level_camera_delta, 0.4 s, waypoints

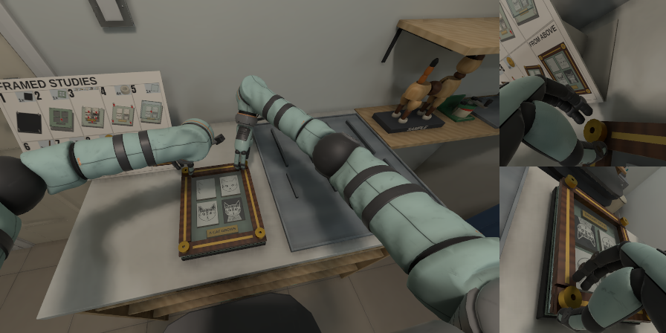R -6 451 402, 1 100 0, -34 0 -94, 32, tips 13 17 105, 20 62 106, 5 62 105. L -184 452 368, 0 100 -1, 82 0 -57, 32, tips 12 -18 104, 20 -62 105, 5 -62 105. Base. Head -12 42. Camera 513, 2 76 65, 100 -3 0

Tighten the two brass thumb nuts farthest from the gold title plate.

R500506500501503501487t500507500i500492500m500493500 L502504498500504499491t501495500i500504500m500505499 B500500500
